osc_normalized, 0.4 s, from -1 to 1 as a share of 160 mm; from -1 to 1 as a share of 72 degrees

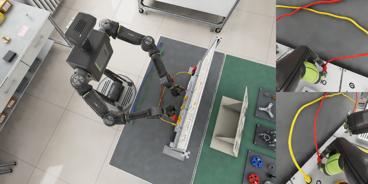R 704 -164 75, 77 -22 -60, -1 94 -35, 1, tips 12 35 124, 16 58 126, 6 45 65, -10 42 58, -22 41 53. L 699 53 77, 76 49 -42, 2 63 77, 1, tips 13 -34 124, 16 -57 127, 7 -44 65, -10 -42 58, -22 -41 53. Base. Camera 605 -412 1290, -17 26 -95, 93 36 -7

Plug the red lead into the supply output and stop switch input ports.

[0.036, 0.004, -0.001, 0.002, -0.004, -0.009, 0.99, 0.000, 0.000, 0.000, 0.000, 0.000, 0.000, 0.000, 0.000, 0.000, 0.000, 0.000, 0.000, 0.000, 0.000, 0.000, 0.037, -0.005, -0.010, 0.003, -0.008, 0.013, 1.00, 0.000, 0.000, 0.000, 0.000, 0.000, 0.000, 0.000, 0.000, 0.000, 0.000, 0.000, 0.000, 0.000, 0.000, 0.000, 0.000, 0.000, 0.000]
